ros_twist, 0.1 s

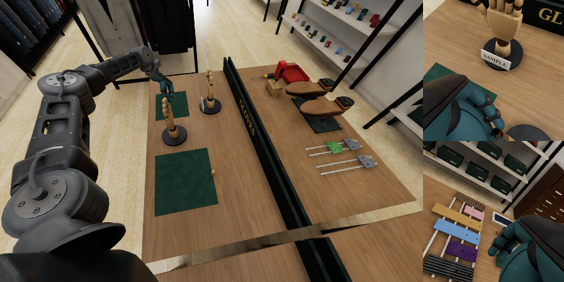R 422 -458 1103, 0 1 -100, 76 -65 0, 56, tips 15 11 124, 24 82 125, 6 82 125, -10 41 66. L 407 708 940, -28 -50 -82, -80 -34 49, 6, tips 14 -36 124, 24 -56 125, 5 -57 125, -10 -43 56. Base. Head 53 56. Camera 203 57 1503, 33 45 -83, 80 -60 0

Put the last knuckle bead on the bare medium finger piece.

right_twist: {linear: {x: 0.000, y: 0.000, z: 0.000}, angular: {x: 0.00, y: 0.00, z: 0.00}}
right_gripper: {position: 0.056}
right_thumb: {thumb_x: 0.000, thumb_y: 0.000, thumb_z: 0.000}
right_index: {index_x: 0.000, index_y: 0.000, index_z: 0.000}
right_middle: {middle_x: 0.000, middle_y: 0.000, middle_z: 0.000}
right_ring: {ring_x: 0.000, ring_y: 0.000, ring_z: 0.000}
left_twist: {linear: {x: 0.000, y: 0.000, z: 0.000}, angular: {x: 0.00, y: 0.00, z: 0.00}}
left_gripper: {position: 0.000}
left_thumb: {thumb_x: 0.000, thumb_y: 0.000, thumb_z: 0.000}
left_index: {index_x: 0.000, index_y: 0.000, index_z: 0.000}
left_middle: {middle_x: 0.000, middle_y: 0.000, middle_z: 0.000}
left_ring: {ring_x: 0.000, ring_y: 0.000, ring_z: 0.000}
cmd_vel: {linear: {x: 0.000, y: 0.000}, angular: {z: 0.00}}
head: {pan: 0.00, tilt: 0.00}
